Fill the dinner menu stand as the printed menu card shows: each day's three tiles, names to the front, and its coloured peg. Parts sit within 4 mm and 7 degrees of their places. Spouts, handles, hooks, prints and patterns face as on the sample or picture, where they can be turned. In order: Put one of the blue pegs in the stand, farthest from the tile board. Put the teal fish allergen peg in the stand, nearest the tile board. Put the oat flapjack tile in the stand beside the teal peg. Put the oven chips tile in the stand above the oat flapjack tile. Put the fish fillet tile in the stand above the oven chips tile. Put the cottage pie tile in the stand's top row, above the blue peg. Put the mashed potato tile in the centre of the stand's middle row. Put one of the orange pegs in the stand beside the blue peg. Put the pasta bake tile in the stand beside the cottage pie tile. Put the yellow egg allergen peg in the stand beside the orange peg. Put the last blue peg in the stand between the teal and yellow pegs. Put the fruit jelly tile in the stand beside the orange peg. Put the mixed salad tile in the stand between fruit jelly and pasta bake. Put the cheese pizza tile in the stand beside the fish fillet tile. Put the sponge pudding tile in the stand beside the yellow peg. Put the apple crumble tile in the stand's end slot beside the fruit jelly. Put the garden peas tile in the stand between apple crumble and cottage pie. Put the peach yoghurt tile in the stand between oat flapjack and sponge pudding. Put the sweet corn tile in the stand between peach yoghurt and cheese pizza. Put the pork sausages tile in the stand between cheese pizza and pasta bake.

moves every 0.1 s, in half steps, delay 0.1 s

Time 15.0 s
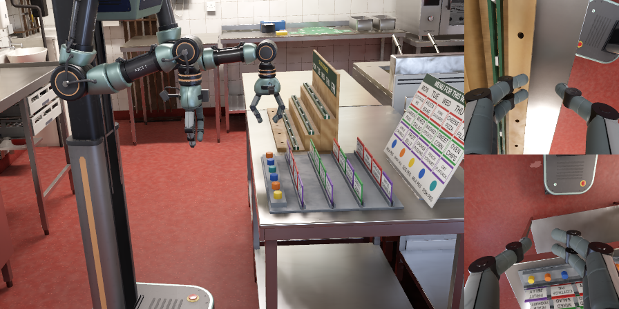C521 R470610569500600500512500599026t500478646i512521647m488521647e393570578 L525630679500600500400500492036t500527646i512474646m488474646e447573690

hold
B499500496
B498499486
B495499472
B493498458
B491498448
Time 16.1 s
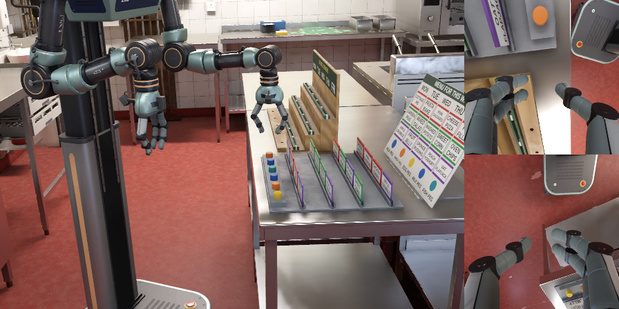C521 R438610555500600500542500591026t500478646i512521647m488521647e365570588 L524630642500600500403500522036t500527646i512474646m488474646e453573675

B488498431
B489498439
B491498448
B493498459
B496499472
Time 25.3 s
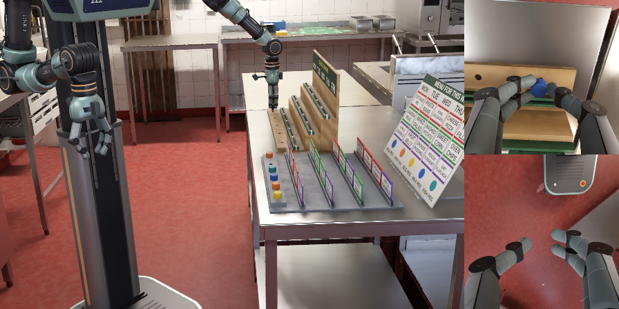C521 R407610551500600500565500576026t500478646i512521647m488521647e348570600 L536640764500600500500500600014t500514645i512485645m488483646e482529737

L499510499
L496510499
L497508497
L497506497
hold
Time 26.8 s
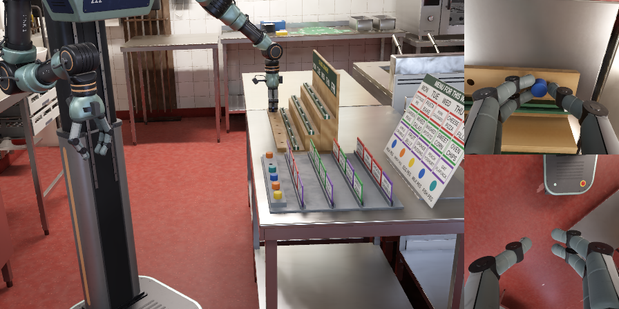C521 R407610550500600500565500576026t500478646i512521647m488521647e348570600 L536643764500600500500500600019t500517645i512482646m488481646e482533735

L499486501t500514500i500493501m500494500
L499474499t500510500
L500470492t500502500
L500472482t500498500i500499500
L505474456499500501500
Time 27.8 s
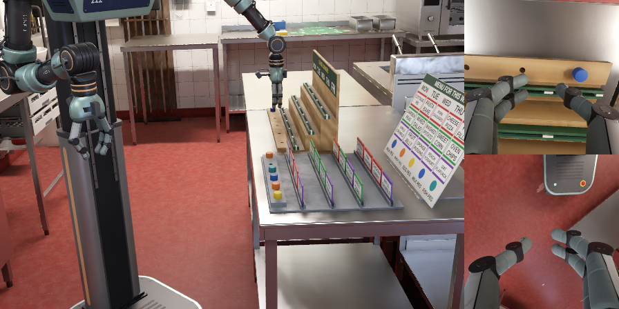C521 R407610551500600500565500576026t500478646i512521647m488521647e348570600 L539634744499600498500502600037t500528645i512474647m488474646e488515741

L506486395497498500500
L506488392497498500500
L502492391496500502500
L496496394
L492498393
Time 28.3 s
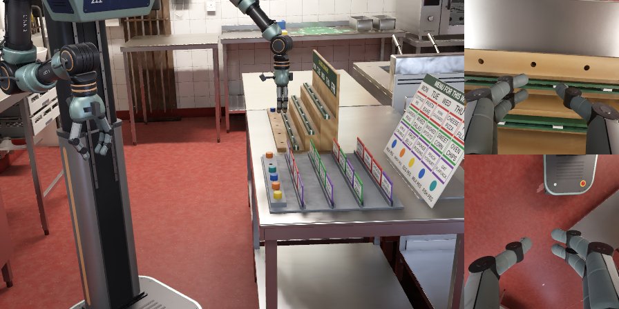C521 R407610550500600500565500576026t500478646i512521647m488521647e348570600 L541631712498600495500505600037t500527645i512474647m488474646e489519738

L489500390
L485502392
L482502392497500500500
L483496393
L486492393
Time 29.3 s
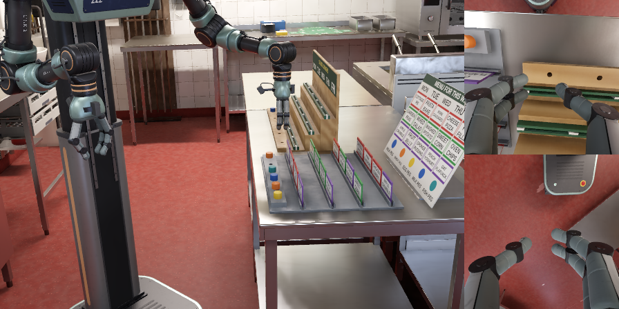C521 R407610550500600500565500576026t500478646i512521647m488521647e348570600 L536629657498600495500505600037t500527645i512474647m488474646e478558712

L488490394
L485496392
L482504392501500499500
L478510396503500497500
L474514398504500498500
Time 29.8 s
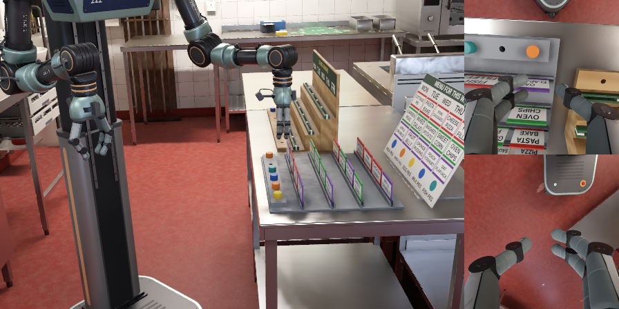C521 R407610550500600500565500576026t500478646i512521647m488521647e348570600 L533628628498600496499504600037t500527645i512474647m488474646e473569681

L472518399
L471522404501500499500
L472522421501500499500
L477520439501500499500
L484516461
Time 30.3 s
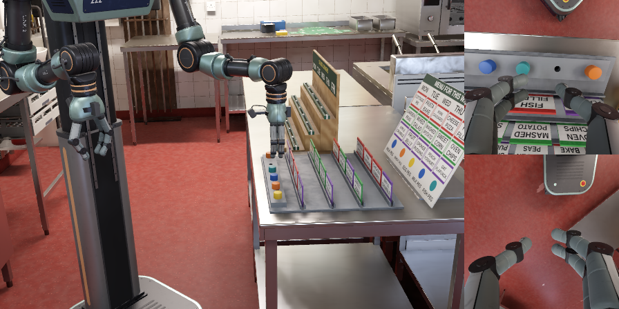C521 R407610550500600500565500576026t500478646i512521647m488521647e348570600 L526634600499600499499501600037t500527645i512474647m488474646e467568653

L486512479
L493504493
L497500500
hold
hold
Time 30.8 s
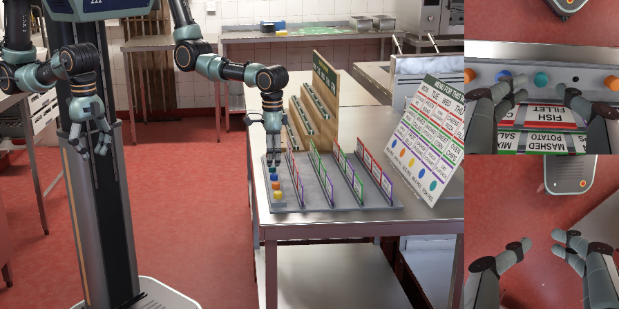C521 R407610550500600500565500576026t500478646i512521647m488521647e348570600 L524636596499600500499500600037t500527645i512474647m488474646e466568650

L499498501
hold
hold
L499500504
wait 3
L499506501501500499500t500495500i500505500m500505500
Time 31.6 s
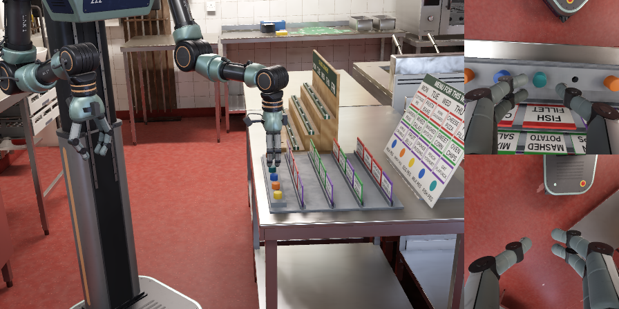C521 R407610550500600500565500576026t500478646i512521647m488521647e348570600 L524636596499600499499500600037t500527645i512474647m488474646e466568651

L496514502
L496518502t500495500i500505500
L497518503t500495500i500505500m500505500
L499514501t500495500i500505500m500505500
L499510501t500495500i500505500m500505500
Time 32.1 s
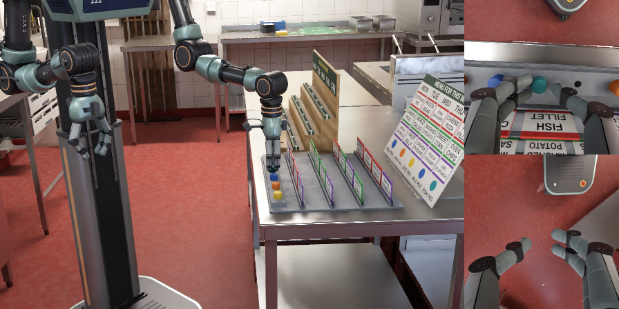C521 R407610550500600500565500576026t500478646i512521647m488521647e348570600 L523641597500600500499500600024t500521645i512480647m488480646e466568650

L500506500t500495500i500505500m500505500
Lt500495500i500505500m500505500
Lt500499500i500502500m500505500
L497496503t500497499i500502499m500502499
L497486503t500493497i500504498m500504498
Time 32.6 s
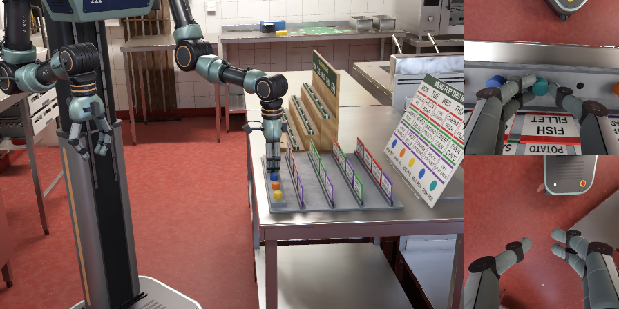C521 R407610550500600500565500576026t500478646i512521647m488521647e348570600 L523642596500600500499500600015t500517646i512485647m488485647e466568650

L497474503t500489495i500507497m500506497
L499464507t500490496
L499456516i500508497m500507497
L503456538
L503460562
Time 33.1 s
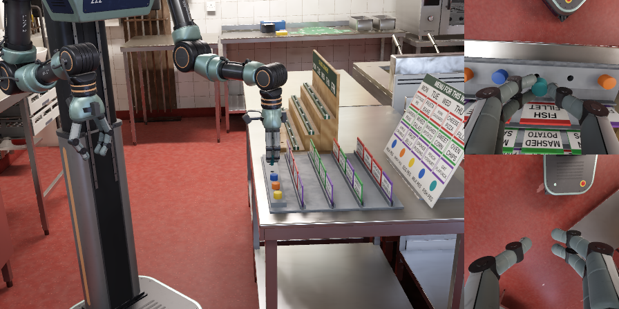C521 R407610550500600500565500576026t500478646i512521647m488521647e348570600 L524632600500600500499500600013t500515645i512485646m488485646e465569654

L504470585
L506478597500500500500
L507488603
L507498603
L508504604
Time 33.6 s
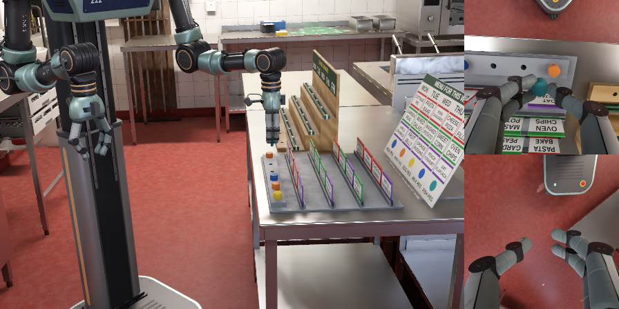C521 R407610550500600500565500576026t500478646i512521647m488521647e348570600 L525628623500600500499500600013t500515645i512485646m488486646e465572672

L511506601
L514512601
L516516598
L520520594
L524524589
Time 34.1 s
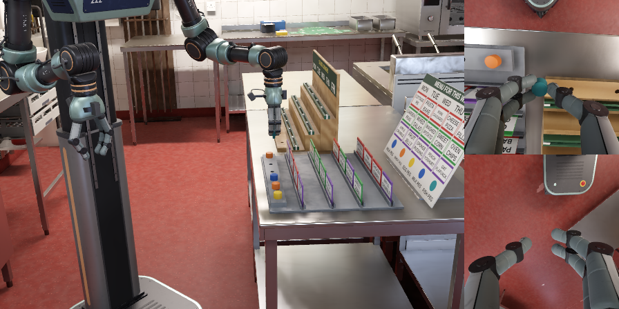C521 R407610550500600500565500576026t500478646i512521647m488521647e348570600 L529631650500600500499500600013t500515645i512485646m488486646e470566700

L528524568
L527524548
L521520527
L515512511
L507504501
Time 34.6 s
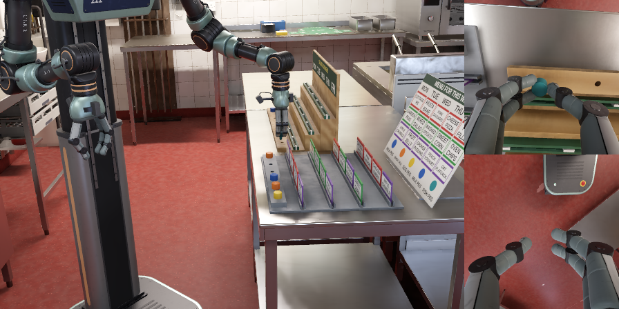C521 R407610550500600500565500576026t500478646i512521647m488521647e348570600 L536638664500600500499500600013t500515645i512485646m488486646e475559711

hold
L497498500
hold
hold
hold
hold
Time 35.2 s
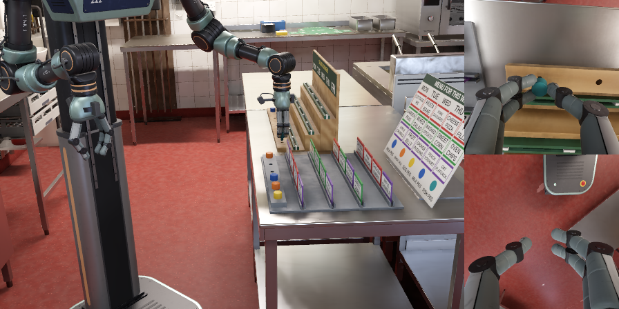C521 R407610550500600500565500576026t500478646i512521647m488521647e348570600 L537638664500600500499500600013t500515645i512485646m488486646e475559711

L499496499
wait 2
L497498500
hold
L497502500
L499506501
L500508500
L499510499
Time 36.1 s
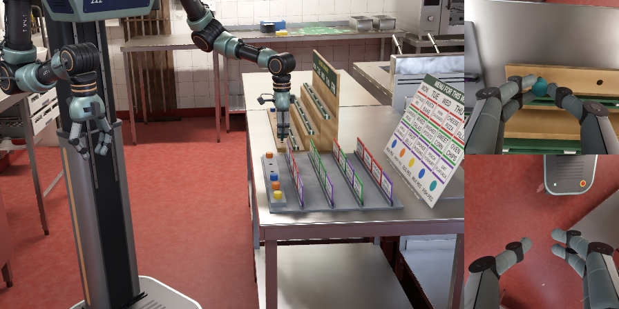C521 R407610550500600500565500576026t500478646i512521647m488521647e348570600 L537639664500600500499500600013t500515645i512485646m488486646e475560710

L497510500
L497510500
L497510500
L499508501
L499504501
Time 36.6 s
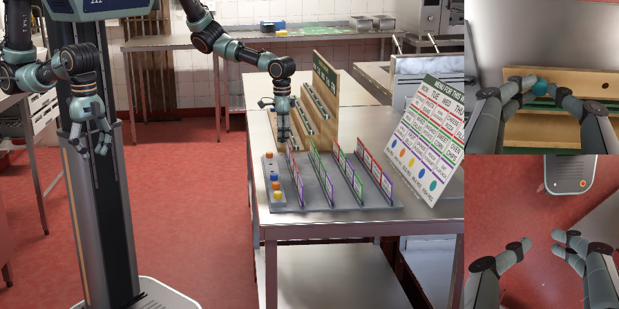C521 R407610550500600500565500576026t500478646i512521647m488521647e348570600 L537642664500600500499500600013t500515645i512485646m488486646e475561708

hold
hold
hold
Lt500496499i500504499m500503499
L497500500t500499500i500501500m500501500
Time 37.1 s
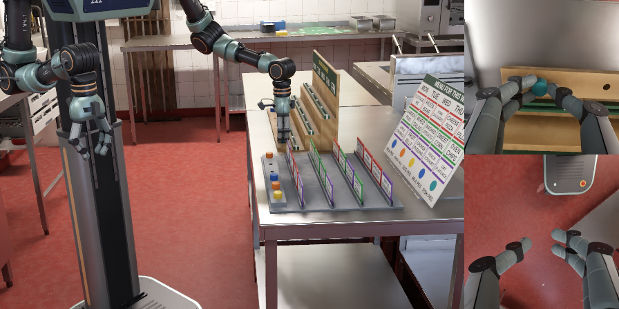C521 R407610550500600500565500576026t500478646i512521647m488521647e348570600 L537643664500600500499500600013t500515645i512485646m488485646e475561708

Lt500501500i500498500m500498500
Lt500503500i500497500m500497500
Lt500504500i500496500m500496500
L499498499t500505500i500495500m500495500
L499486499
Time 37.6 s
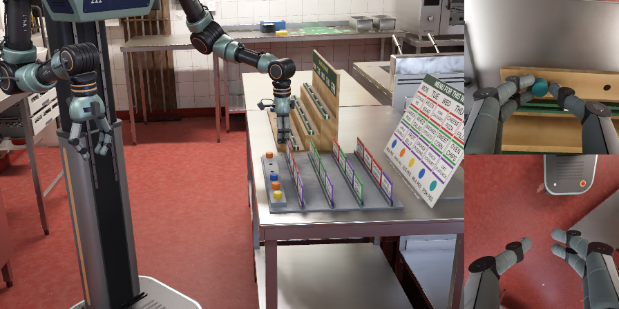C521 R407610550500600500565500576026t500478646i512521647m488521647e348570600 L537643664500600500499500600021t500519645i512482646m488482646e475561708

L499472499500498500500
L497464497500488500500t500501500
L497462492500476497500
L496464483500466497500
L497468476500464497500
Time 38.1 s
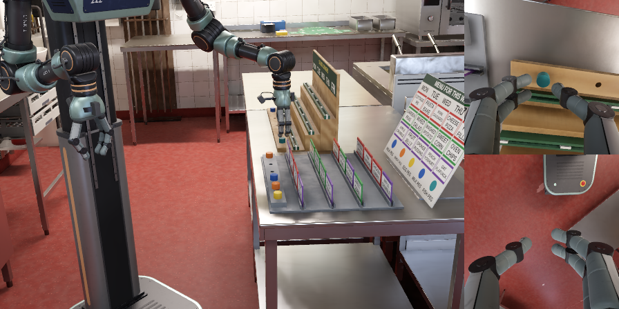C521 R407610550500600500565500576026t500478646i512521647m488521647e348570600 L537635662501600500484500599027t500522645i512479646m488479646e476559711

L500472470498464496500
L500474467498464496500
L497476468498464496500
L498478469498464496500
L498480466498462496500
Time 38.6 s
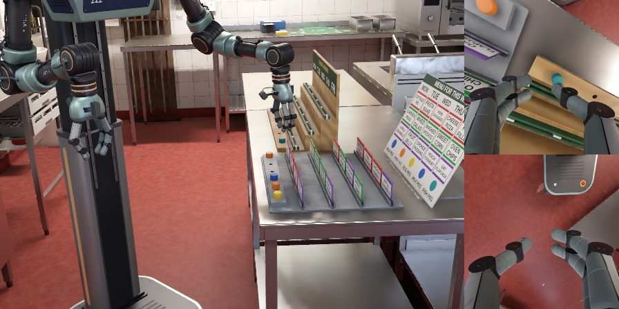C521 R407610550500600500565500576026t500478646i512521647m488521647e348570600 L537628653505600500451503587027t500522645i512479646m488479646e475562706

L498482466498464496500
L498484463497464497500
L497486462497464497500
L497486462498462496500
L498486463497462494500
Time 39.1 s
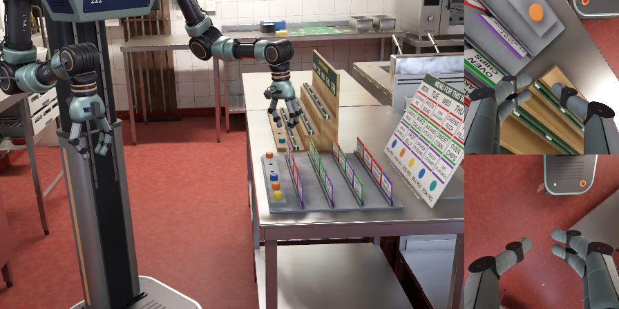C521 R407610550500600500565500576026t500478646i512521647m488521647e348570600 L537625644508600500427506568027t500522645i512479646m488479646e474565699

L498488463496464496500
L498490463496464496500
L497494462496464496500
L497498462496464496500
L498504463496464496500
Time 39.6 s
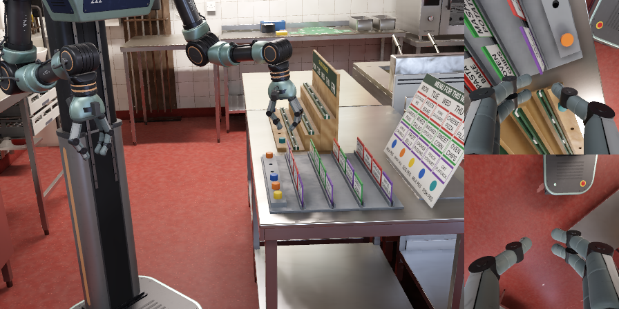C521 R407610550500600500565500576026t500478646i512521647m488521647e348570600 L537623633512599500408511537027t500522645i512479646m488479646e471569686

L499508462496464496500
L498514466496464496500
L500516470496464496500
L500518482496470496500
L501518490497478497500
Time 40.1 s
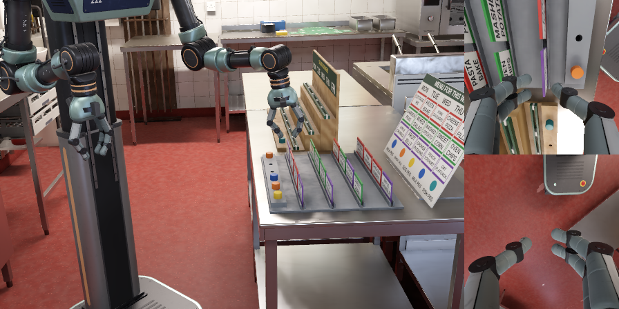C521 R407610550500600500565500576026t500478646i512521647m488521647e348570600 L538627625515599500401515505027t500522645i512479646m488479646e469571676

L500510497497488497500
L497502500
hold
hold
L500508500500502500500t500496500i500504500m500503500
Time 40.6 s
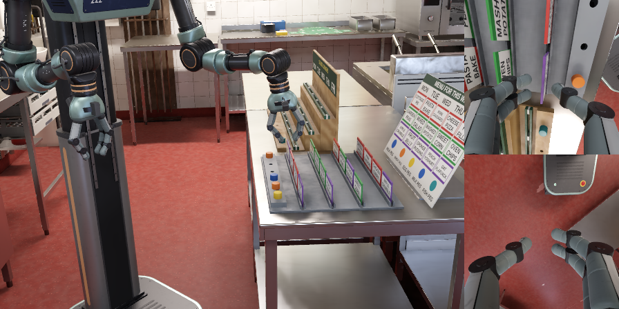C521 R407610550500600500565500576026t500478646i512521647m488521647e348570600 L538629624516599500401516499027t500522645i512479646m488479646e468571676

L500518500t500495500m500504500
L499522501t500495500i500505500m500504500
L499524501t500495500i500505500m500504500
L499520501t500495500i500505500m500504500
L499512501t500495500i500505500m500504500
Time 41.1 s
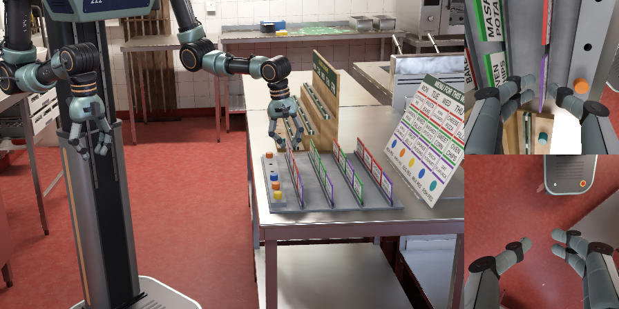C521 R407610550500600500565500576026t500478646i512521647m488521647e348570600 L538635624516599500401516500015t500516645i512485646m488484646e468571675

L499506501t500495500i500505500m500504500
L499504501t500495500i500505500m500504500
L499498501t500495500i500505500m500504500
L497494500t500495500i500505500m500504500
L497484500t500500499i500500499m500504500
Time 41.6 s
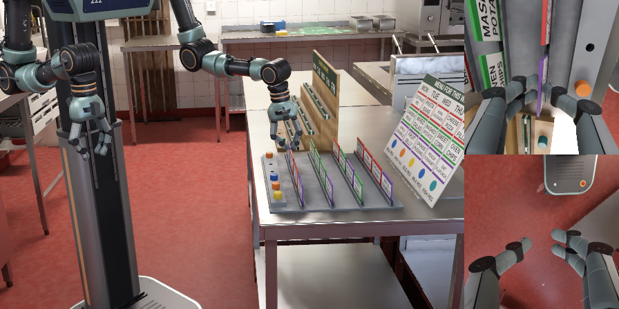C521 R407610550500600500565500576026t500478646i512521647m488521647e348570600 L538636624516599500401516500002t500509646i512491647m488489646e468571675

L499472501t500501499i500500499m500505500
L500462508501500501500t500495498i500504498m500502499
L500456518t500490496i500507498m500502498
L502458545503500503500t500487495i500509497m500504497
L505464572503500503500m500506497
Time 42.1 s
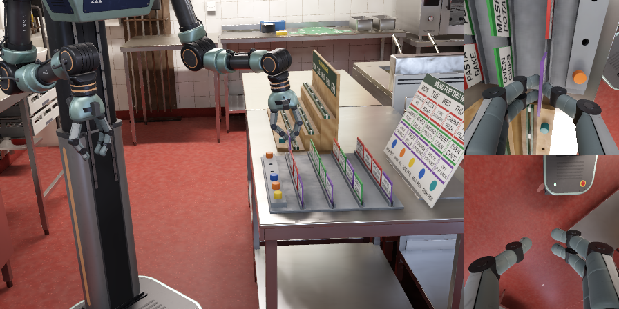C521 R407610550500600500565500576026t500478646i512521647m488521647e348570600 L538627629515599501401515500000t500508645i512491647m488490646e469571680

L509478594504500504500t500490496m500507497
L509494603504500504500
L515508603504500504500
L520516594504500501500
L524522575504500501500
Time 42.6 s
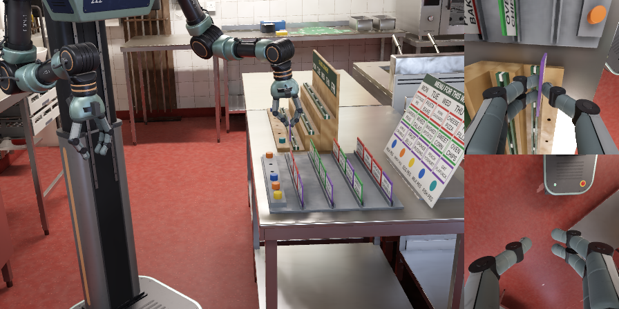C521 R407610551500600500565500576026t500478646i512521647m488521647e348570600 L542626655512599505401512501000t500507645i512491647m488490646e476562705

L524524554503500503500
L521518530
L513512512
L506506503501500499500
hold
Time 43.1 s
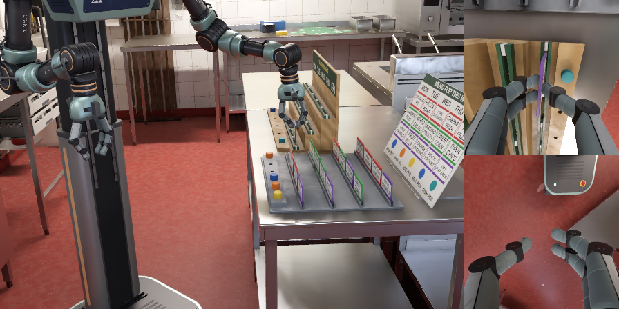C521 R407610550500600500565500576026t500478646i512521647m488521647e348570600 L547631663511599506401511501000t500507645i512491647m488490646e479560707

L497498500
hold
L496498502500498500500
L496500502503494500500
L494500500504492501500
L494500500503494500500
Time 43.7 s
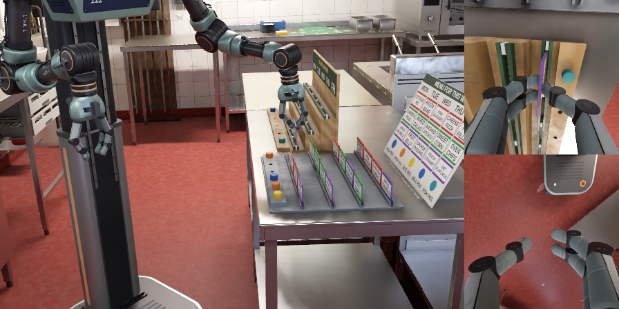C521 R407610550500600500565500576026t500478646i512521647m488521647e348570600 L547631663511599508401511498000t500507645i512491647m488490646e479560706

L497502500
L497508497
L497512497499500501500
L497512500494498500500
L499510504492494500500
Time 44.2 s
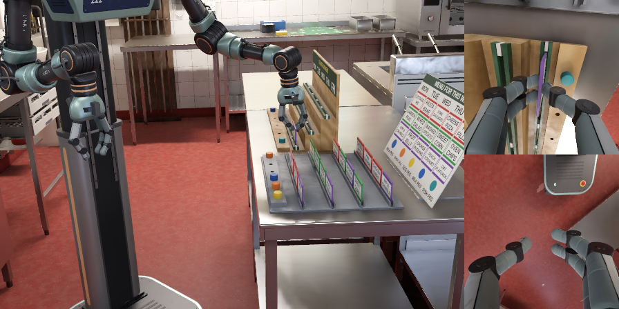C521 R407610550500600500565500576026t500478646i512521647m488521647e348570600 L547634663510599508401510496000t500507645i512491647m488490646e478561705

L499508507492490500500
L497506506493488499500
L496502504496490499500
Lm500509497
hold
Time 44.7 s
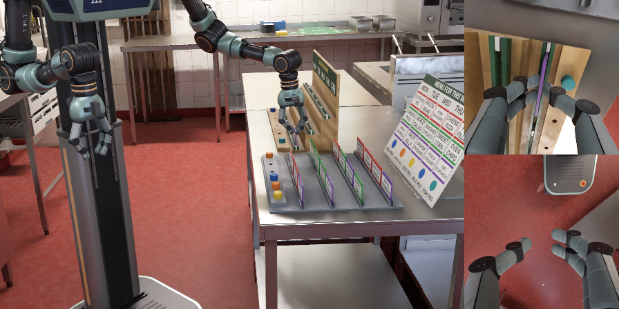C521 R407610550500600500565500576026t500478646i512521647m488521647e348570600 L547636664510599503401510487000t500507645i512492646m488490646e478560707

hold
L500500500t500495498i500504499m500505498
L500502500500498500500t500499500i500500501m500500499
L499500499500496500500t500501500i500498500m500498500
L497500500500496500500t500503500i500497500m500497500
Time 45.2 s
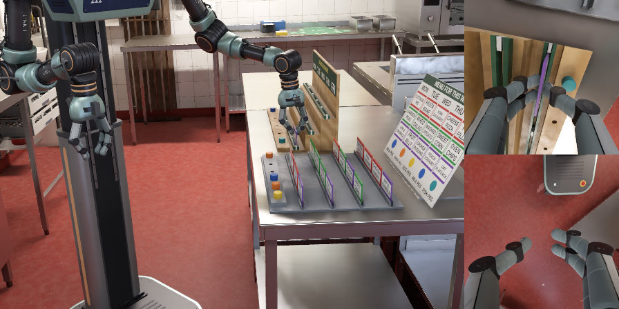C521 R407610550500600500565500576026t500478646i512521647m488521647e348570600 L547636663510599504401510486002t500508646i512491647m488488647e478560707

Lt500504500i500496499m500497500
hold
Lt500503500i500498500m500499500
Lm500502500
Lm500502500
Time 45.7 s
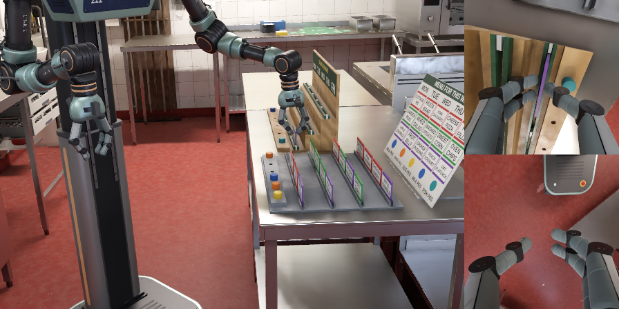C521 R407610550500600500565500576026t500478646i512521647m488521647e348570600 L547637663510599504402510485010t500513646i512487647m488486647e478560707

L497490500t500507500i500494500m500495500
L497478500
L496466499
L495458493499502499500
L499452475500504497500
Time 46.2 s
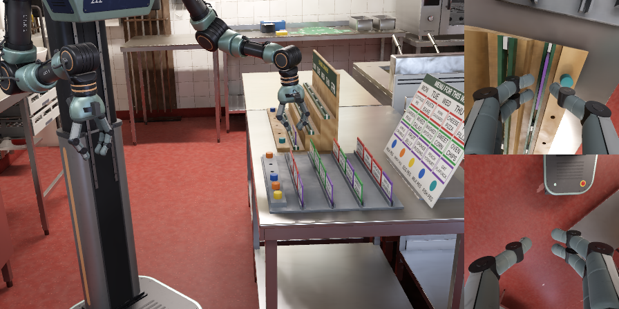C521 R407610550500600500565500576026t500478646i512521647m488521647e348570600 L547630663510599503402510486022t500520646i512482647m488481647e479558710

L500454446500506497500i500499500
L503464416498508496500
L505482399498510496500
L510496393500510497500
L517506394500510497500
